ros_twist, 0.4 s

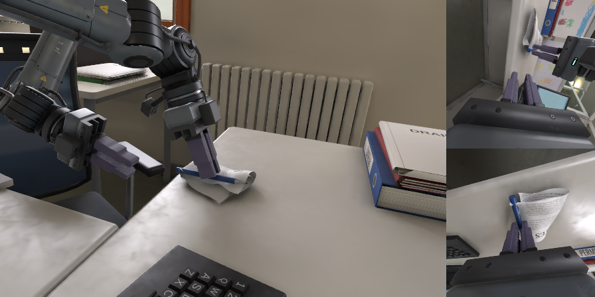R 497 -28 41, 38 -6 -92, 17 99 0, 9. L 357 -58 40, 93 -12 -34, 34 -5 94, 16. Base. Camera 599 -557 291, -14 92 -36, 98 18 7

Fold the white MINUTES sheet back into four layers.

right_twist: {linear: {x: 0.001, y: -0.001, z: -0.011}, angular: {x: 0.02, y: 0.10, z: 0.00}}
right_gripper: {position: 0.006}
left_twist: {linear: {x: 0.000, y: 0.000, z: 0.000}, angular: {x: 0.00, y: 0.00, z: 0.00}}
left_gripper: {position: 0.016}
cmd_vel: {linear: {x: 0.000, y: 0.000}, angular: {z: 0.000}}
